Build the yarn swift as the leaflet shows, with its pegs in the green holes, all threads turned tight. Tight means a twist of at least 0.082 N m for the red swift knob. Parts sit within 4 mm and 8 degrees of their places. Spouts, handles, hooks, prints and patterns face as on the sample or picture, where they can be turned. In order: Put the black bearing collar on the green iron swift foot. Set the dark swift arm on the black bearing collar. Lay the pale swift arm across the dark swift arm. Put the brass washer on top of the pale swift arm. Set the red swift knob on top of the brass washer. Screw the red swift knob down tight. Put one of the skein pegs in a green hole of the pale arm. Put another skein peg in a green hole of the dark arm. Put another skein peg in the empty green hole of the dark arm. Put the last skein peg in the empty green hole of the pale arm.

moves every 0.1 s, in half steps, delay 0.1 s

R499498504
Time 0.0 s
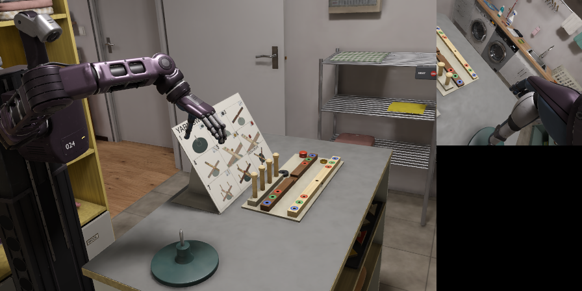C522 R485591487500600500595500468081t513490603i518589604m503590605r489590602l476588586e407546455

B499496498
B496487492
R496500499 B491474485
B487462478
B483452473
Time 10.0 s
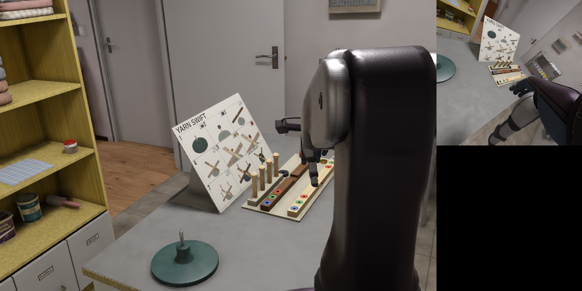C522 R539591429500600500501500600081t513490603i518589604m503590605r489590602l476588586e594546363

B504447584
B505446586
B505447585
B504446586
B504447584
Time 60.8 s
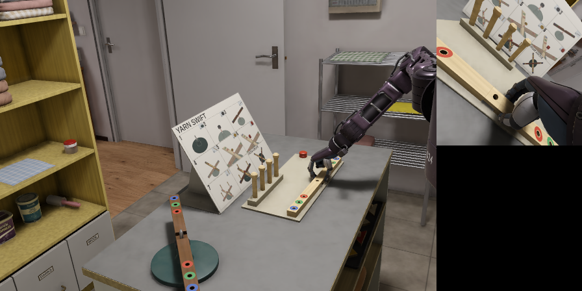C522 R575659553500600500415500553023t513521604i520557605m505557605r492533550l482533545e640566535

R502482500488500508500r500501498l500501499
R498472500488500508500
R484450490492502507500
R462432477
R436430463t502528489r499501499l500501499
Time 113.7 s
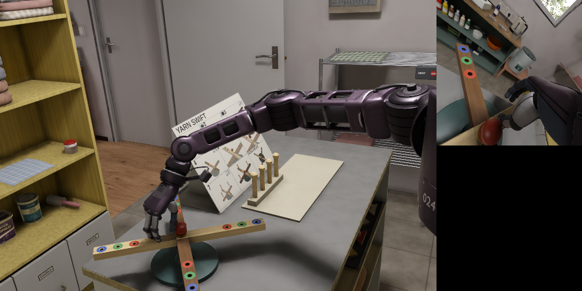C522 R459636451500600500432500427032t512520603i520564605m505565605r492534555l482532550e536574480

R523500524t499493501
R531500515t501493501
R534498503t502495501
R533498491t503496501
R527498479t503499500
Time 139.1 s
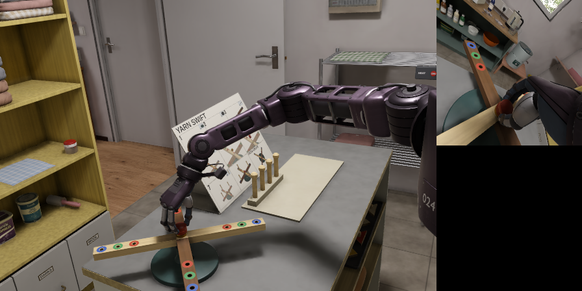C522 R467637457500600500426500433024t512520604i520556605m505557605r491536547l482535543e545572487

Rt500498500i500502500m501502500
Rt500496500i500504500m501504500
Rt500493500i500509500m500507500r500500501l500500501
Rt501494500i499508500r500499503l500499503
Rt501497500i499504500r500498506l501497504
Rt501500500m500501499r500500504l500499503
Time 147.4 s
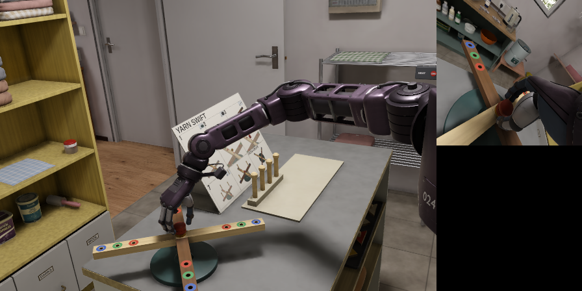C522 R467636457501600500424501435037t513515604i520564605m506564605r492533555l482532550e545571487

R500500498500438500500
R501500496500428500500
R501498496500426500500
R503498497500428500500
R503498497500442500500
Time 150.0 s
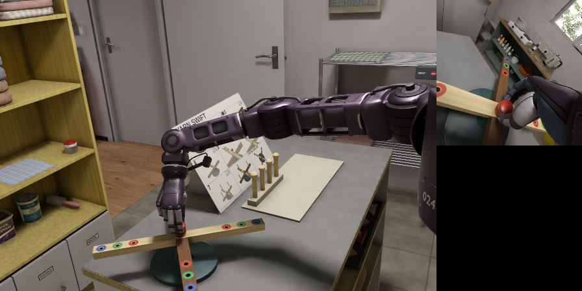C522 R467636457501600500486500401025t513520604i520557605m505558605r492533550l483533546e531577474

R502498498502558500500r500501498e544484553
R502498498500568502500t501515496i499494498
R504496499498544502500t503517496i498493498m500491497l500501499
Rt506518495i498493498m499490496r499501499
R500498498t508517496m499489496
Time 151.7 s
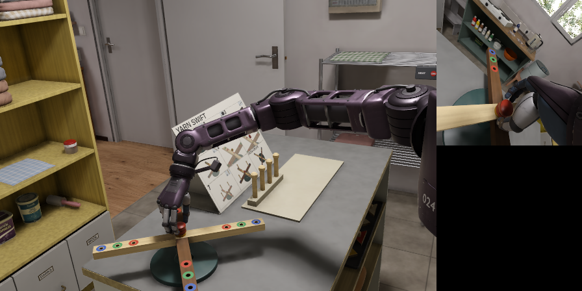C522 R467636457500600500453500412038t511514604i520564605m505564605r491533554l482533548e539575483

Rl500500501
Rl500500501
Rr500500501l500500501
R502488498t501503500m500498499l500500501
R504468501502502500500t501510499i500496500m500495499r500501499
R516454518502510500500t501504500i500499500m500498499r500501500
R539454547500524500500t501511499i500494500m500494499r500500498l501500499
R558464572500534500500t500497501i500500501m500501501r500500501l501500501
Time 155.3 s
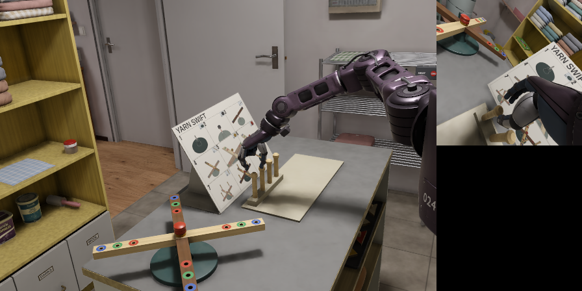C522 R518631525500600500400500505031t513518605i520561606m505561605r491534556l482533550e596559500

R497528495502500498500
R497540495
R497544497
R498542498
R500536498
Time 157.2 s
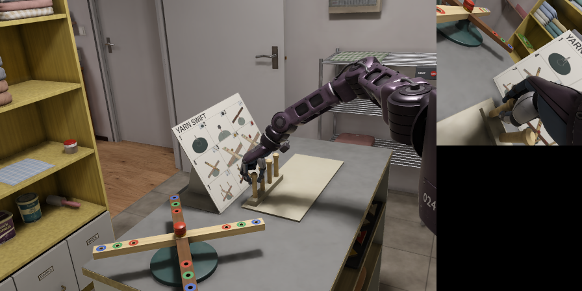C522 R517643525500600501400500505014t513525605i520551606m505553606r491534556l482533550e591564501

Rt500501500i500497499m500494500
Rt501505498i499496498m500498498
Rt501512496i499495498m500497497r500500498l500500499
Rt502517495i499493498m499496497l501500498
Rr500500497
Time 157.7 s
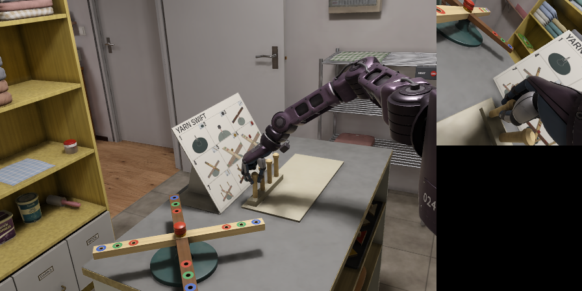C522 R518643525500600501400500505009t513526605i520547606m506549605r491534555l482533550e591564501

Ri498492497m499493497l501500498
Rt501513496r500500498l500500498
Rr500500498l500500498
Rt502513495r500500498l500500498
Rt502514495m500492496r500500498
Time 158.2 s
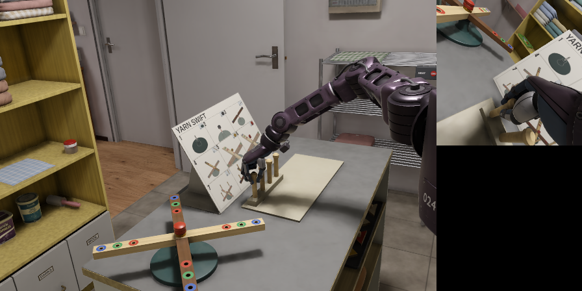C522 R517643525500600501400500505007t512529605i521546606m505550605r492534552l482533547e591564501

R499496496i498492497r500500498l500500498
R499484496r500500498
R501468496
R498450498
R491438494r500501499l500501499
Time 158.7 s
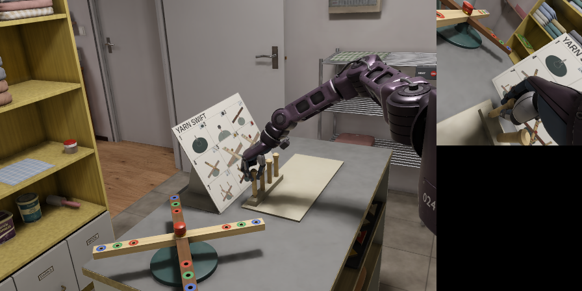C522 R517640525500600501400500505007t512529604i521546606m505549605r492534549l482533544e592562501

R464428488500502500500
R436424482500504500500
R410430474500506500500
R400440470500506500500i497492497r500501499l500501499
R396452461500506500500
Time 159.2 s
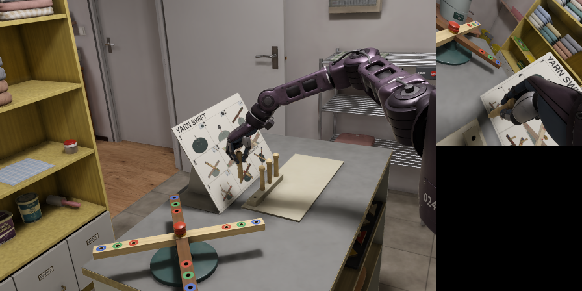C522 R504623522500600501400500508007t512529604i521546606m505549605r492535548l482534543e589558501

R398458451500508500500
R400464441500508500500
R404470434500508502500
R408476426500508502500
R411480421502508500500
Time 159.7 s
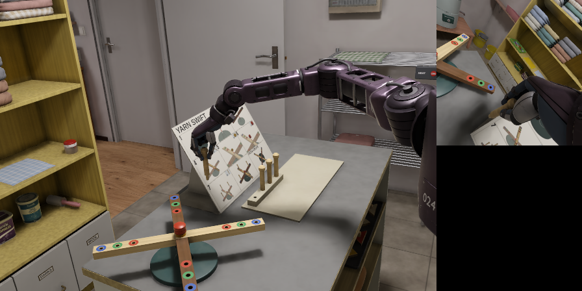C522 R480614509501600500401501514007t512528604i520547606m505549605r492535547l482535543e571563499

R414484417502508500500
R417486414500508500500
R421490413500506500500e419514459
R422492409500506502500e420510454
R425494405502508502500e419508447
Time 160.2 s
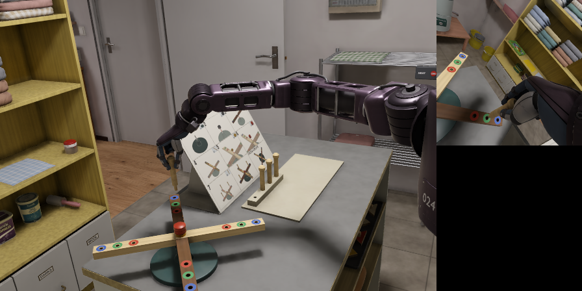C522 R459611489501600500402501520007t512528604i520547606m505549605r492535547l482535543e551568491

R427498404500508500500e419510439
R429500404500508500500e421506433
R431500407500508500500
R434502410502506502500
R439506415502506502500
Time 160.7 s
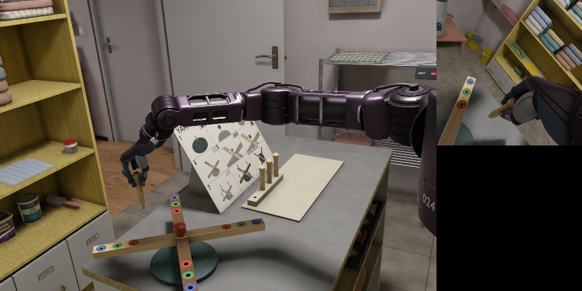C522 R441611466501600500404501527007t512529604i520547606m505549605r492535547l482535543e531570476

R444516422502506500500
R452522432500506500500
R468532452
R483534474
R496528491
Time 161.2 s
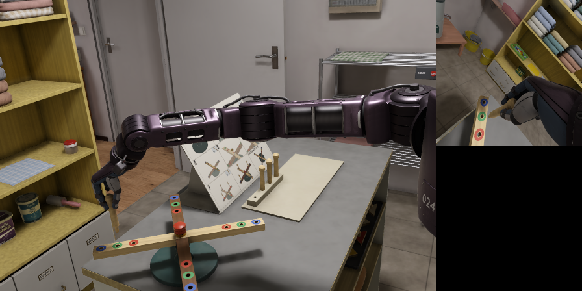C522 R429616450501600500405501531007t512529604i520547606m505549605r492535547l482535543e518572456

R501514496
hold
hold
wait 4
R504498499
R506498499
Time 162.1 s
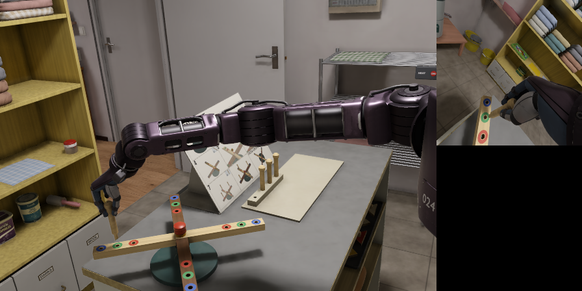C522 R428619450501600500405501531007t512529604i520547606m505549605r492535547l482535543e518574454

hold
hold
hold
R505504497500502502500i498490496r499501499
R505510495
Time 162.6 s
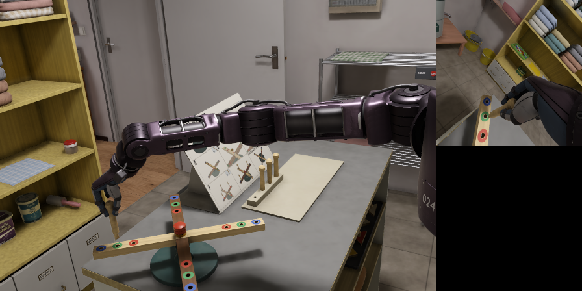C522 R429619450501600500405500531007t512529604i520547606m505549605r492535547l482535543e518574455

R505514495497500503500
R503512497
hold
hold
R503498497
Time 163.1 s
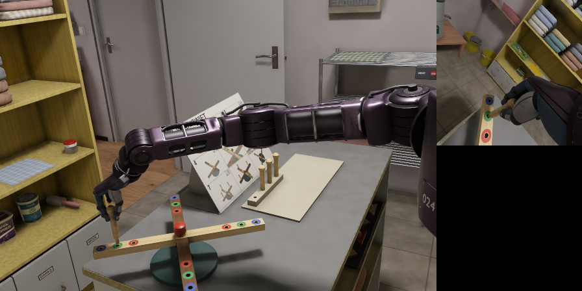C522 R429622450499600499405499531007t512528604i520546606m505549605r491536547l481535542e519575456

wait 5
R502502498
R500508498
R500512498
R501514496500500498500
R499514496501500496500
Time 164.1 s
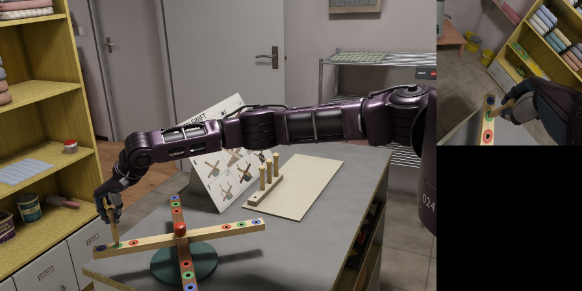C522 R429624450499600499405499531007t512528604i520546606m505549605r491536547l481535542e518576455

R497514497501500494500
R497514497501500494500
R498514498501500494500
hold
Rm501493497
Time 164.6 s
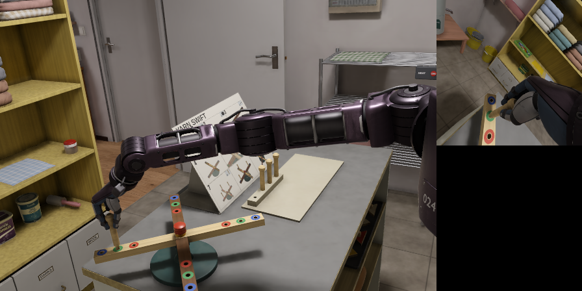C522 R428627449504600499405504531007t512528604i520546606m505549605r491536547l481535542e516577449

hold
R502504500
Rt502515494m500494498
hold
R502508498
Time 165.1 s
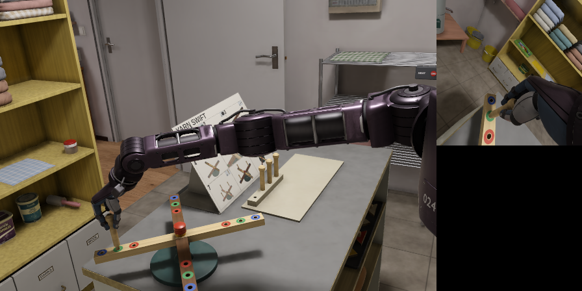C522 R428628449504600500405504531007t512528604i520546605m506550605r491536547l481535542e516577448

R504514499
R504522499
R504526501
R502526498t501514496i499497499m499491496
R504524499t498509497i500498499
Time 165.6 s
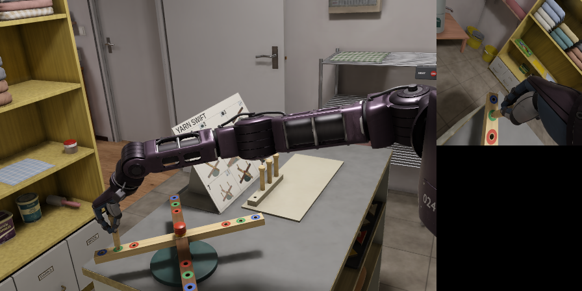C522 R428631449504600499405504531000t515533602i519541604m506549605r491536546l481535542e515578447

R506520499t499509497
R505516503t499509497i499495498
Rm499497499
hold
R506504501
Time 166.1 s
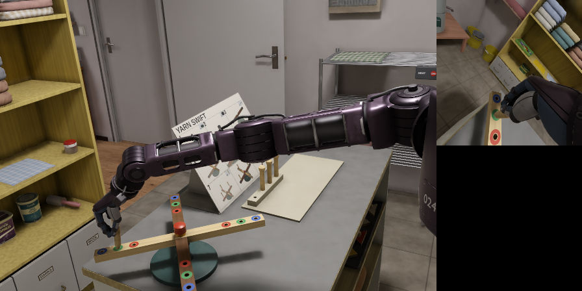C522 R428633449504600499405504531000t516536602i520543605m505545603r491536545l481535542e515579446

R508494502499500504500t497508497i498494498
R510484502500500508500t498508497
R510478502500500510500
R510478500i499493497m500496498
hold
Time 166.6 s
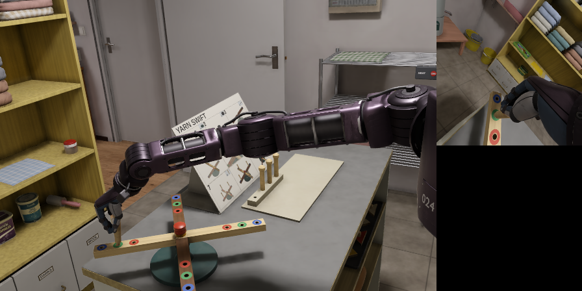C522 R428630450499600499405499531000t516536603i519543605m505545604r491537546l481535542e518579453

Rt498509496r501500501
Rm499495498
hold
Rt498509497
Rt498503499i499500500m500500499r500500501l500500501
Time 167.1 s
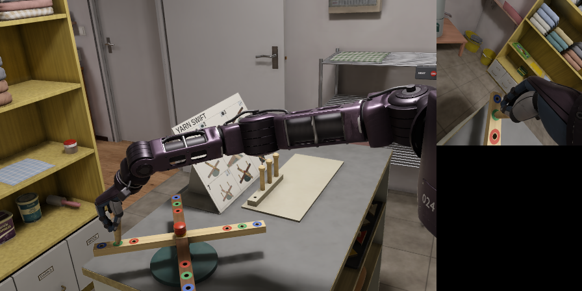C522 R429629449499600499405499531000t516536603i520542605m505545604r491537546l481535542e519579454

Rt497491501i500510501m501509501r500498505l500499502
Rt497483502i499515501m501515501r500496507l501497505
Rt497482501i500516500m500515501r500498505l501498506
R502498498t498485501i500511500m500509501r500499503
Rt500494500r500500502
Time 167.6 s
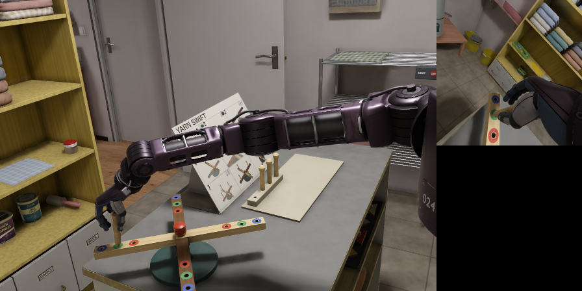C522 R429629449499600499405499531026t513520604i520557605m505560605r491534552l482532548e519579454

Rt500499500l500500501
Rr500500502l500500501
hold
hold
hold
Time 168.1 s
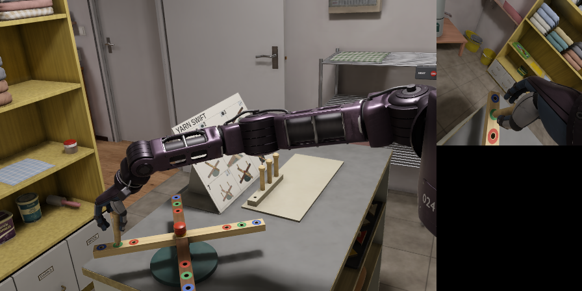C522 R429629449499600499405499531032t513517604i520561605m505562606r491534555l482533550e519579454

hold
R508490500e500492510
R512484501e506486520
R514480503502502498500
R514482503
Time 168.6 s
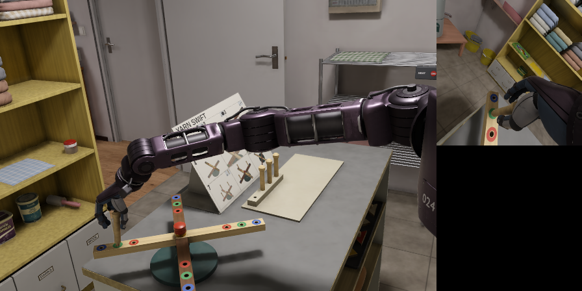C522 R430627450499600499405499531032t513517604i520561605m505562606r491534555l482533550e519578456

hold
hold
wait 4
R503496497t500505500i500494500m500494500
hold
Ri500494500m500494500
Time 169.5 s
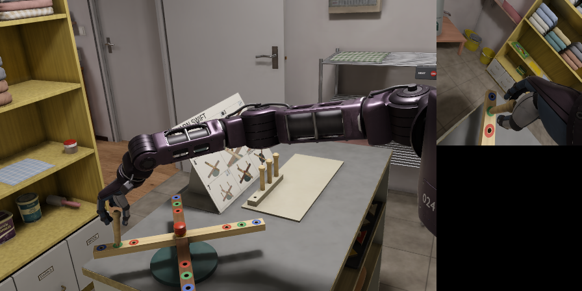C522 R431626450500600500405500532030t513518604i520560606m505561606r491534555l482533550e520576458

Rt500504500i500494500m500494500
Rt500504500i500494500m500494500
Rt500504500i500494500m500494500
Rt500504500i500494500m500494500
Rt500504500i500494499m500494499
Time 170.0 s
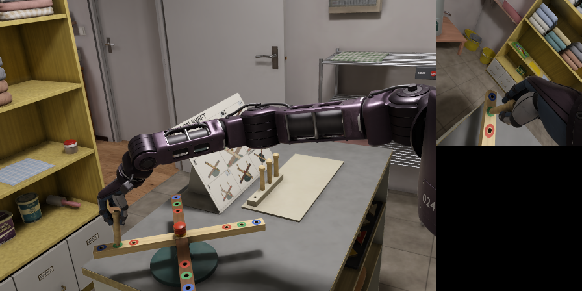C522 R431626450500600500405500532014t513524604i520550606m505551606r491534555l482533550e520576458

R502498498t500501500i499498499m500498499
Rt500507498i499497498m500497498
Rt501513496i498495498m499495497r500500497l501500498
Rt502516495i498493498m499494497
hold
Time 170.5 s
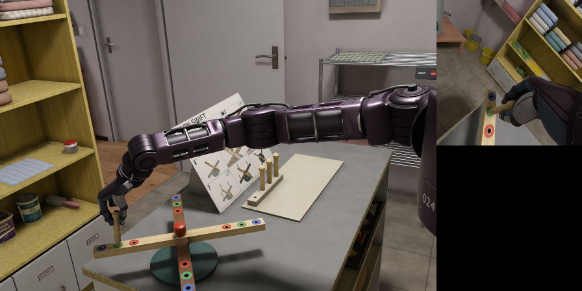C522 R431626450500600500405500532010t513526604i520548605m505548605r491534555l482533550e520576458

Ri498491497m500492497r500500498l501500498
Rr500500498
Rt501514495r500500498l501500498
R500498498
R496498499r500500498l500500498
R492496498
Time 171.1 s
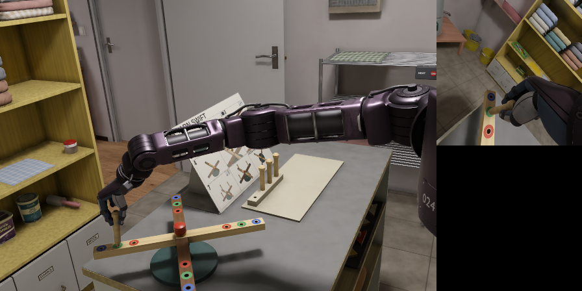C522 R430626450499600500405499532008t513527604i520547606m505547606r492534550l483533546e520576458

R492496498
R495496497r500501498l500501499
hold
hold
R502500498
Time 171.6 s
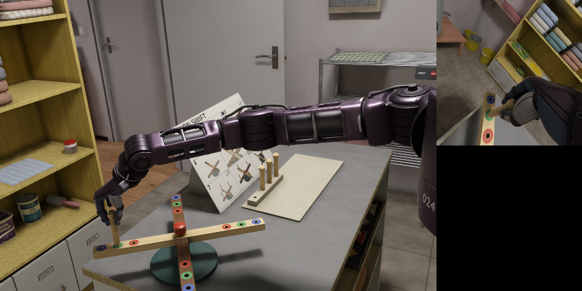C522 R429625450500600500405500532008t513527604i520547606m505548606r492534548l482534544e518576455

R502506498500500498500
R500514498
R500518498501500496500
R500518498
R502518498501500496500
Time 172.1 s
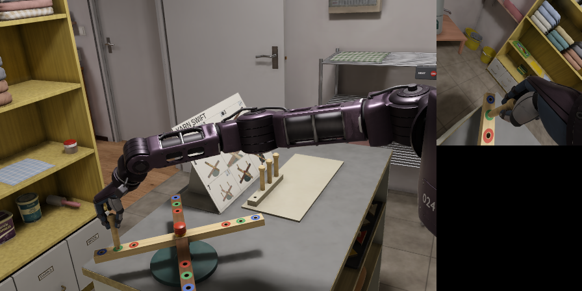C522 R428628450501600500405501532008t513527604i520547606m505548606r492534548l482534544e517577452

R502524498
R500528498501500496500
R500528500501500496500
R500526498501500496500
R500524498501500496500
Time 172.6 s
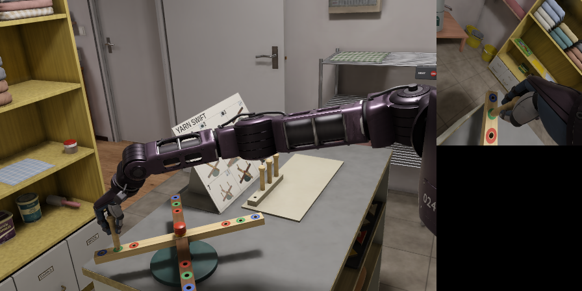C522 R428632450504600500405503532008t513527604i520547605m505547606r492534548l482534544e516578447

R502518498
R502512498
hold
R504506501
R504494501500500502500
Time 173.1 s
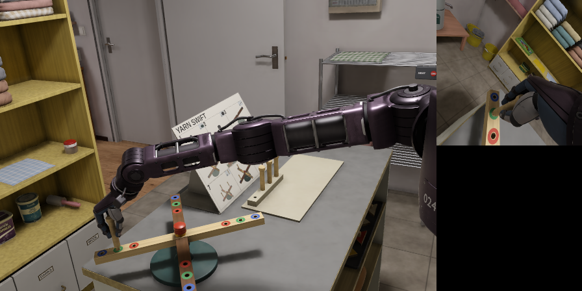C522 R428634450505600500405504531008t513527604i520546605m505547606r492534548l482534544e514579443

R506482499499500504500i499494498r500501499l500501499
R508474500498500508500
R510470500500500508500
R508476500
R505488497500500502500
